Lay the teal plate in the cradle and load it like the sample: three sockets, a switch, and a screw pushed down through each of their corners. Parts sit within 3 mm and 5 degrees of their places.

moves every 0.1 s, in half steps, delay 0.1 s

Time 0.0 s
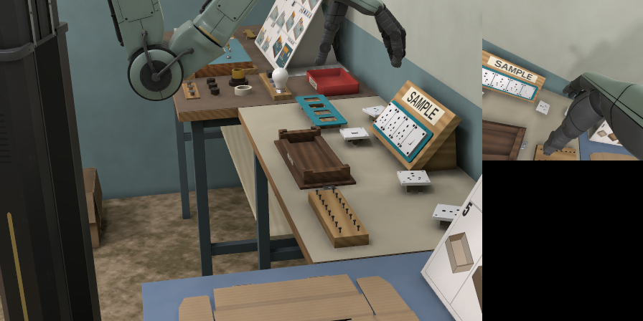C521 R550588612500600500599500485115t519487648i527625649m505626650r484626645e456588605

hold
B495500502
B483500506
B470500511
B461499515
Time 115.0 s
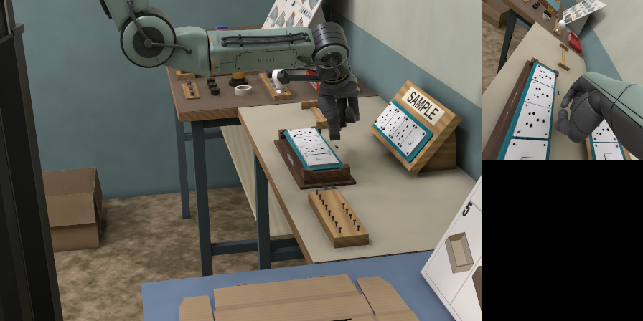C521 R545643656508600498513501599000t522544628i524569631m508552589r486549579e458572613

R507506581503464512500
R506508570502468510500
R503508548501478507500
hold
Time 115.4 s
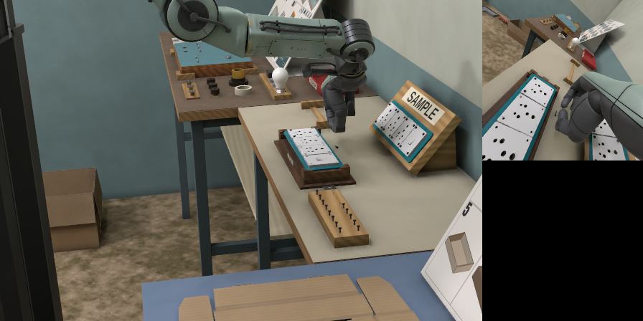C521 R546644670501600499491501600000t522544628i524569631m508552589r486549579e471565619

R498500504502498501500
hold
hold
R501520498
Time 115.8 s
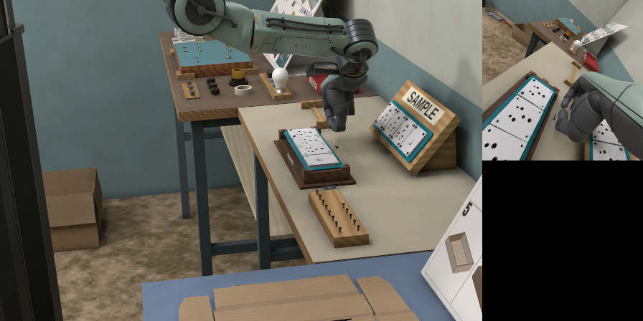C521 R546645671500600500489500599000t522544628i524569631m508552589r486549579e475562621

R501540498
R498542499
R498534499
R501522498
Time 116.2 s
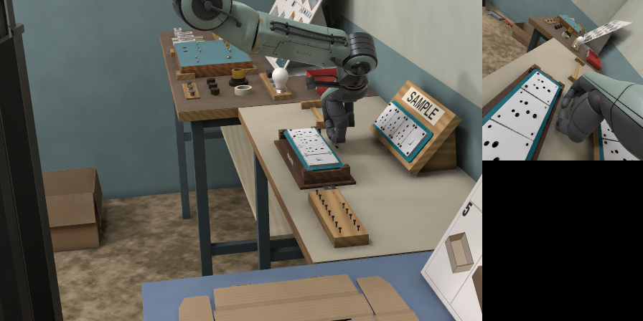C521 R545652671499600500489500599000t522544628i524569631m508552589r486549579e478560621

R504514500
R513506502
R517504502t501499501
R517502502
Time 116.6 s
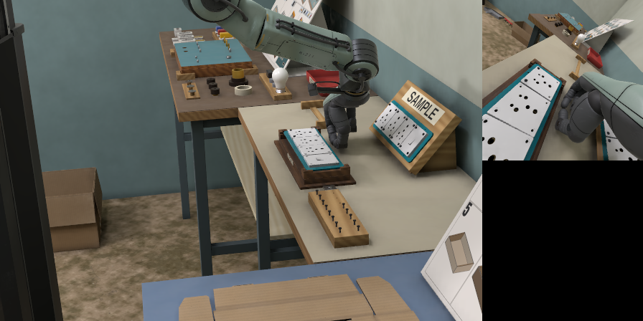C521 R547655671500600500489500599000t522545627i524569631m508552589r486549579e482557622

R517502502
R517502502t500498502
R513502500
R509500500t499497503
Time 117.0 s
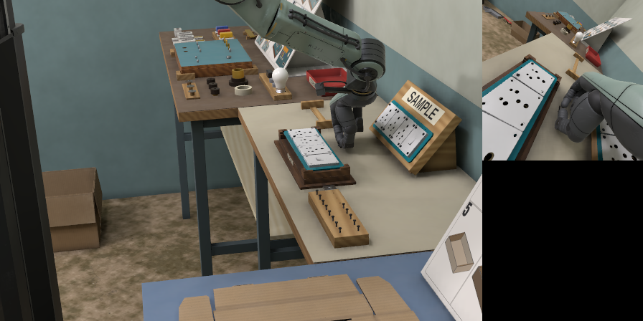C521 R551655672500600500489500599000t523545627i524569631m508552589r486549579e492547625

R506496501
R502490501
R498480499
R496466498t500500499
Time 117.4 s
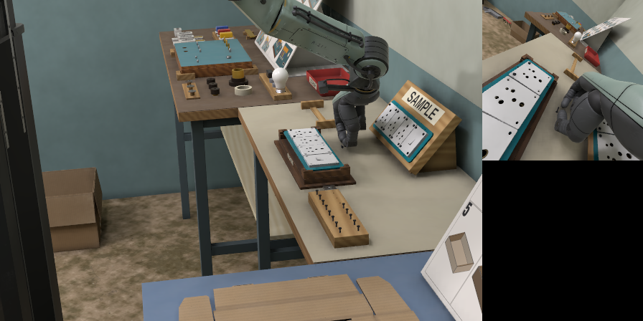C521 R552652672500600500489500599000t522542630i524569631m508552589r486549579e489551624

R496456500t500501499
R497468501t500501499
R500486500
hold
